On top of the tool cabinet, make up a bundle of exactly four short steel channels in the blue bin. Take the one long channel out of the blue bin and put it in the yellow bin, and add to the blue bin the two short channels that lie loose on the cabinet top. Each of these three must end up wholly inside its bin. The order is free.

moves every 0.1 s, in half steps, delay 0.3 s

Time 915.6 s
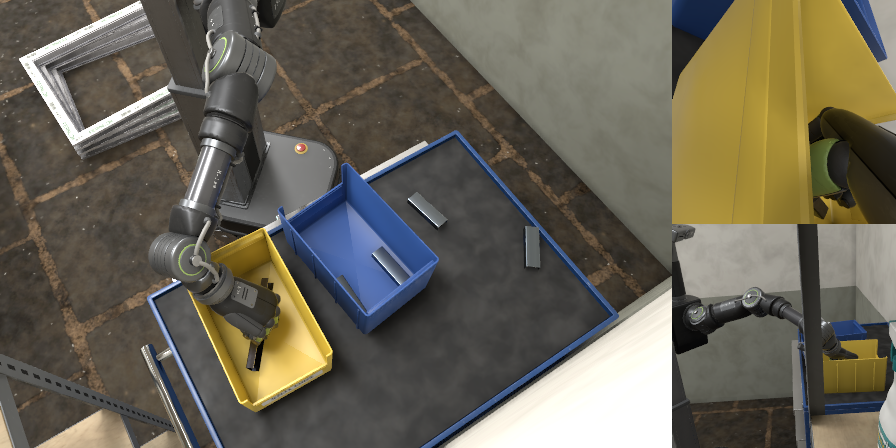C563 R468717316487597478598510486002t517539614i526558611m508557612r489539566l476537561e464655399

Rt497487500i500511501m501506500
Rt496490500i502511501m501507500
Rt498495500i503505501m502508501
Rt499499500i504505500m502509501
Ri504505500m502510502
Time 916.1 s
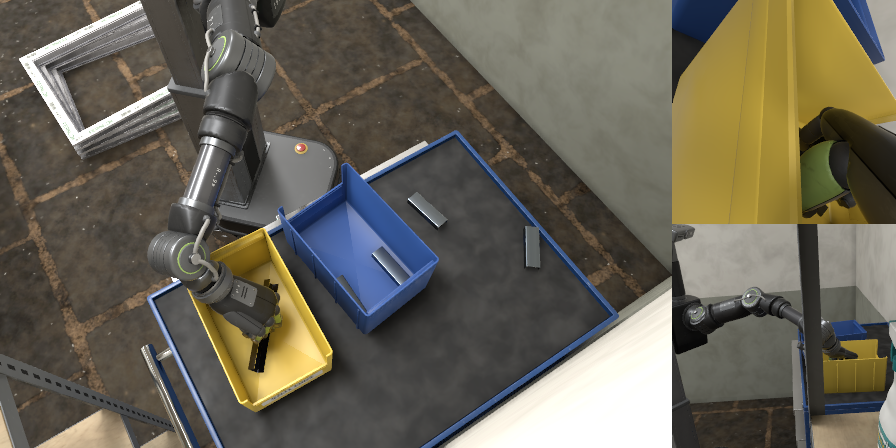C563 R468716316487597478599509486021t518528613i524566613m509565613r489539566l476537561e464655399

Ri504504500m502511502
Ri503506500m501511502
Ri502507500m501511501
Ri500508500m500511501
R501498502i498506500m499506500
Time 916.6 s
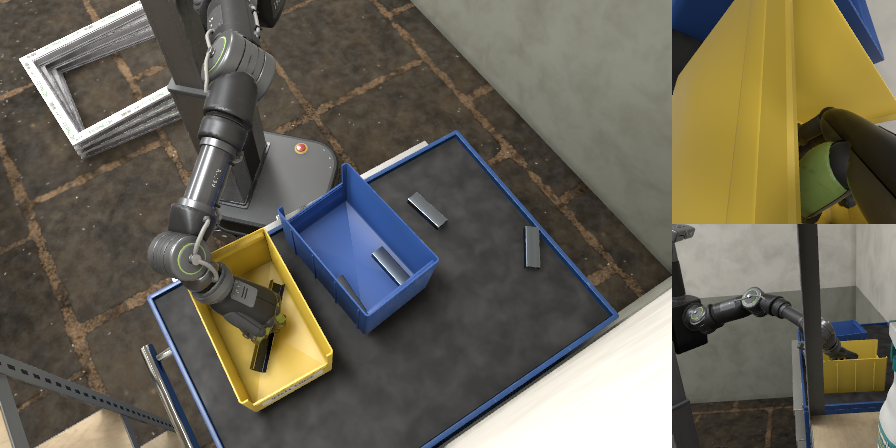C563 R468717316488597478599509485032t516525613i528572614m511574614r489539566l476537561e464655399

R502482504i497502500m498501500
R502460504m499496500
R501436506
R500422509m500497500
R498418510
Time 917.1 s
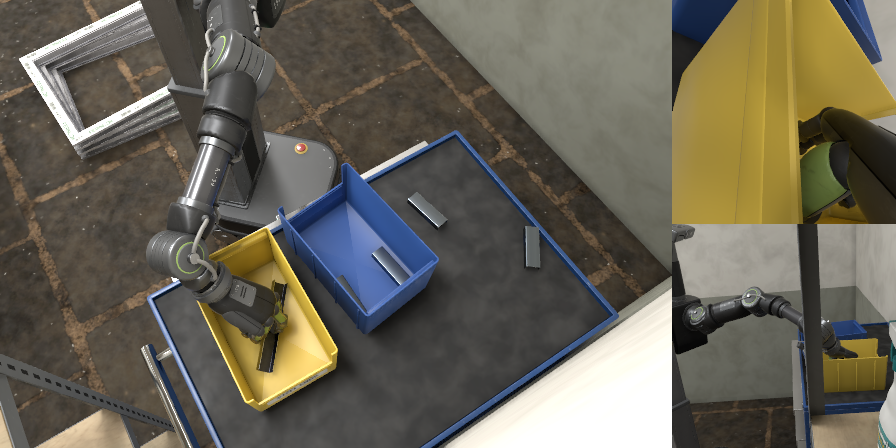C563 R468714316488597478598509485039t516525613i527580614m510581615r489539566l476537561e465654400

R499418507
R501424506
R501434506
R501444506
R501458506
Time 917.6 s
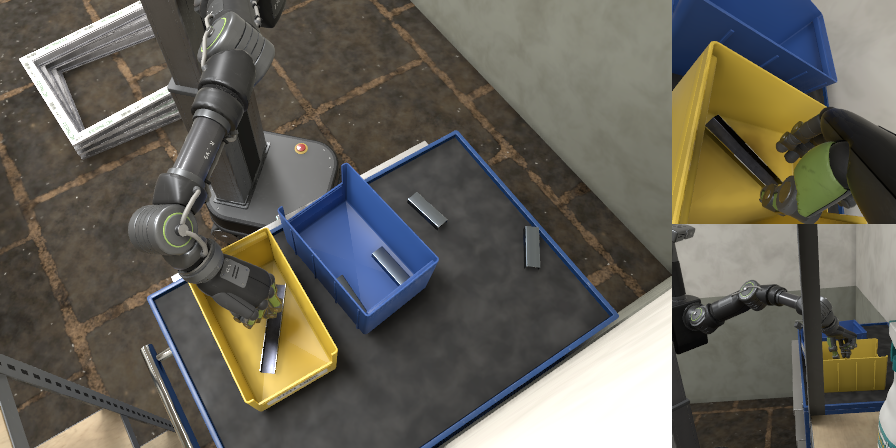C563 R468694317487597478599510486037t516525613i526579614m510578615r489539566l476537561e463648402

R500478504
hold
hold
hold
Ri500501500
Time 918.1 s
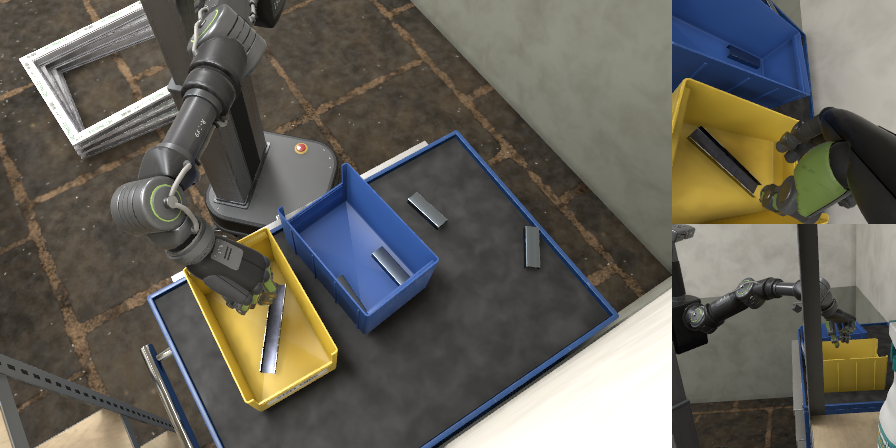C563 R468683318487597478599510486037t516525613i526579614m510578615r489539566l476537561e461647402

Rt499496501i498505500m498495498r500500499
Rt500487502i496513498m496479485r500502499l500501500
Rt500478501i494517496m496474469r500503500l500503498
Rt500477500i495516496m498479464r500504500l499503499
Ri495512497m500493473r499505499l499504499
Ri498508498m500498485r499505499
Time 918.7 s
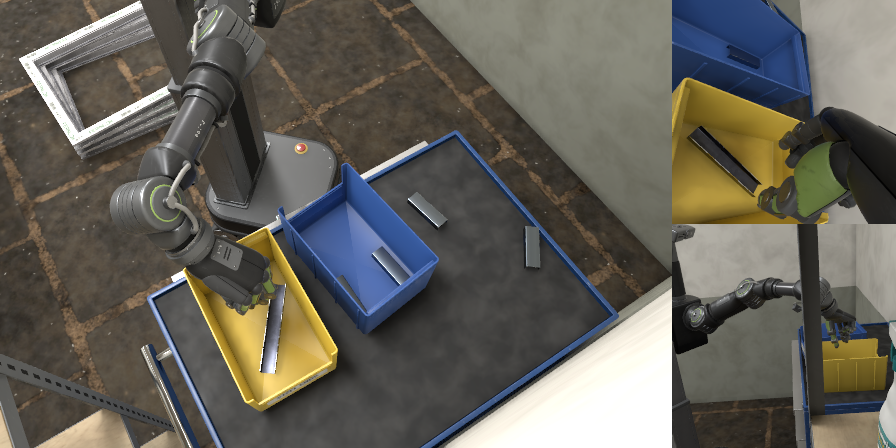C563 R468684318487597478598510486043t516514615i523588613m506558601r489540565l476538560e461647402

Rt500497499i497503499m501499494l499503500
Rm501499496l499502499
R510498506t500504500i498496501
R534498513t500510500i499491503
R561498524496500500500t500511500i500490503
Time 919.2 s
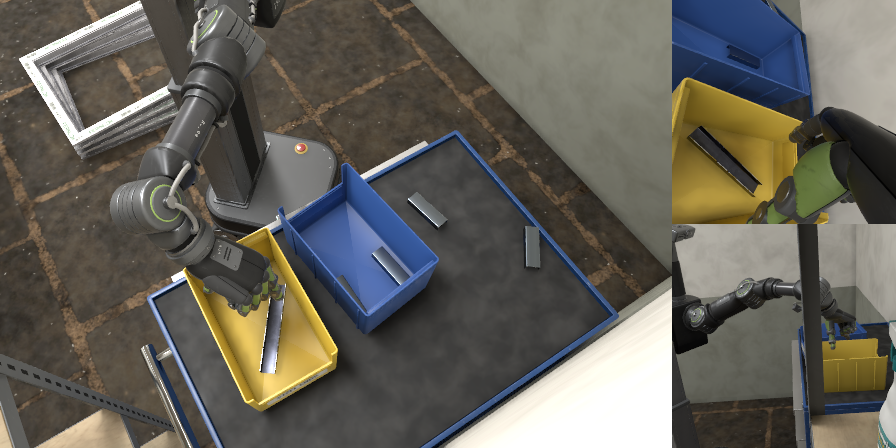C563 R468684318487597478598510486060t516498614i517600609m506550572r488546564l474543559e461647402

R582498531493500499500t500510499i500490502e563470541
R594498536493498499500t500509500i500489502
R599498536493498499500t500510500i500490501
R599500536490498498500t500510500i500492501
R600500535490498498500t500508500
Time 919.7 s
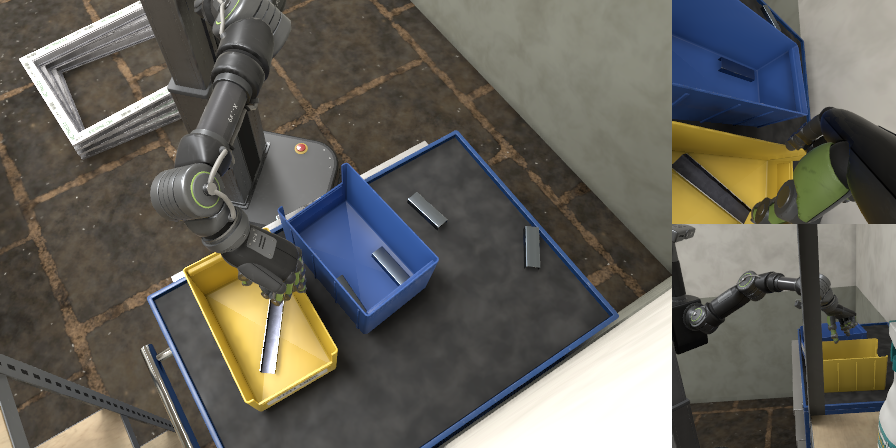C563 R484684323488596474599509486040t516511613i517587612m507550570r488546564l474544558e474641410

R599498536490498498500t500507500
R599498536490498498500t500501500i500496500
R599498536490496498500t500503500
R597498537490496498500t500503499i500495500r500500499
R599500536489498497500t500501500i500502500
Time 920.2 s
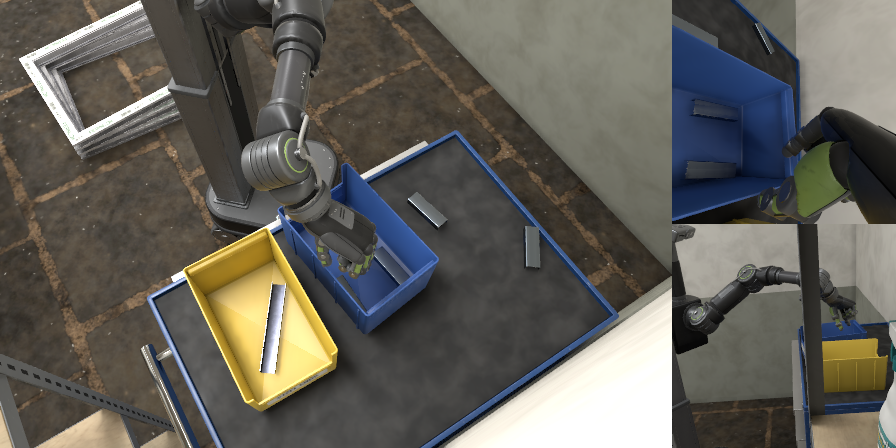C563 R511684331489593466599507487025t516522614i517579613m507550570r488546564l474544558e489640423

R599500536489498497500t500503499i500501500
R597498537487498498500t501511498i501492500m500500499r500500499l500500498
R597498537488498499500t500501500i500499500m499500500r500500501l501500500
R599498536488496499500t501508498i501491499m500500499r500500499l500500499
R598498534489496497500t500494501i500504500m500500501r500500501l500500501
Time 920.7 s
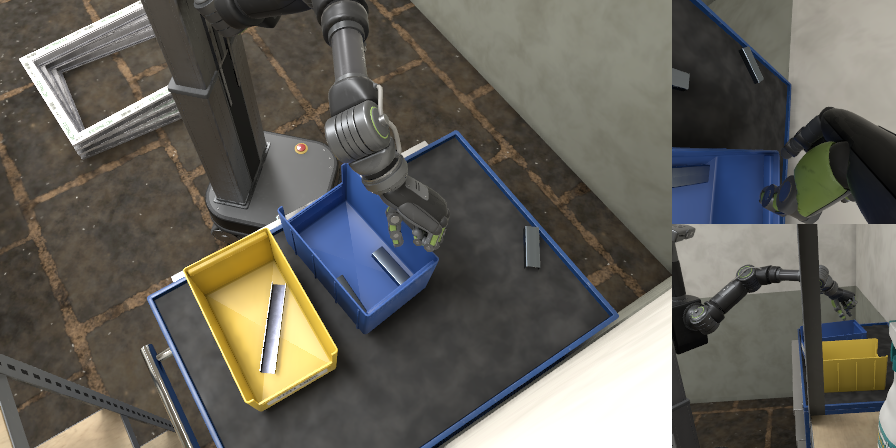C563 R537684339491590457599504488020t516526613i517576613m507550570r488546563l474544558e499643434

R598500534489498497500t500495501
R599500536489498497500i499508500
R597502537489498497500
R594508536490498498500
R588522532490498498500
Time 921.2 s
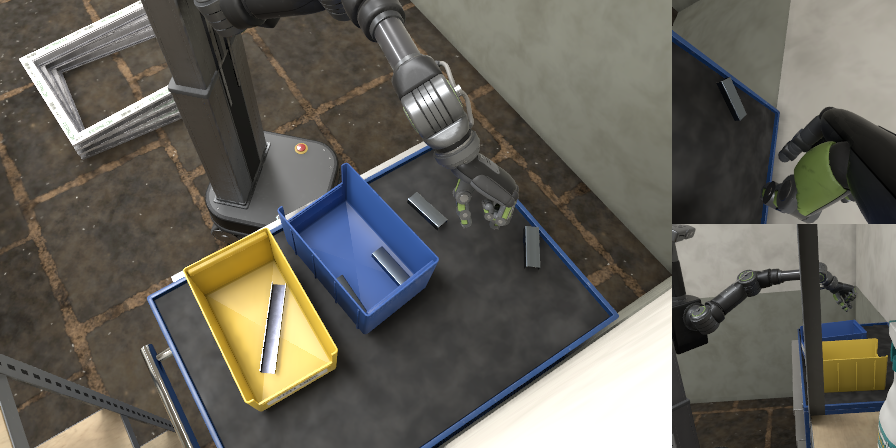C563 R564684348493585448599502490019t516525613i518573613m507550571r488546564l474544558e505651438

R571544526492496498500
R551560518492498498500
R529566512495498498500
R513560507496498497500
R502552504
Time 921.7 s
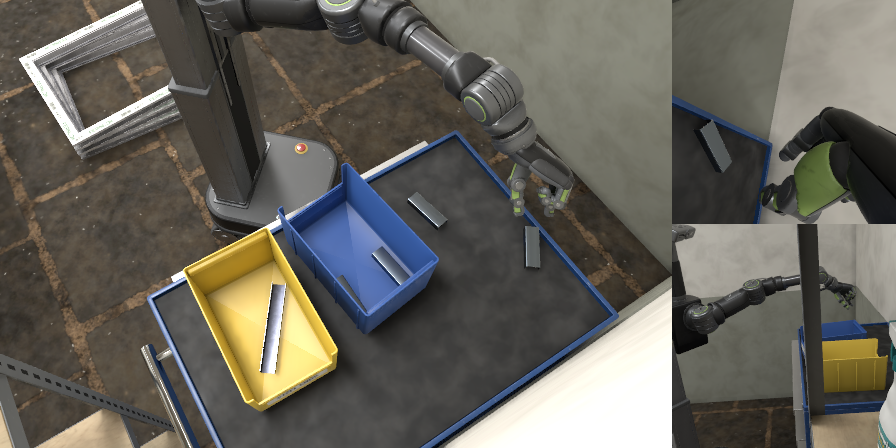C563 R585694355495581442600501492020t516524613i518573613m507550571r488546564l474544558e507662435

R497538504497500499500
R496518502
hold
hold
hold
